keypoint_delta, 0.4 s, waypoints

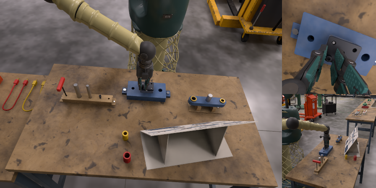R 57 790 675, 0 100 0, 100 0 1, 19. Camera 1744, 4 79 61, 100 -6 0

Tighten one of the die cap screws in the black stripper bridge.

R500500499513500472487500530
